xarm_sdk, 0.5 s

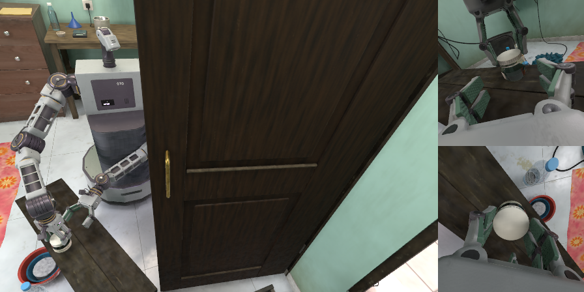R 703 -328 482, 1 -1 -100, -50 -87 0, 66. L 630 -268 458, 77 -59 -23, -61 -79 -1, 100. Camera 1437 15 1562, -68 36 -64, 37 92 12
right.set_servo_cartesian([702.6, -328.1, 482.0, 180.0, -0.7, -29.8])
right.set_gripper_position(504)
left.set_servo_cartesian([629.7, -267.7, 458.3, -176.8, -76.7, -40.7])
left.set_gripper_position(758)

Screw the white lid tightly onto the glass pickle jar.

right.set_servo_cartesian([705.3, -323.7, 478.0, 180.1, -0.3, -29.7])
right.set_gripper_position(394)
left.set_servo_cartesian([629.8, -267.6, 458.0, -176.8, -76.7, -40.7])
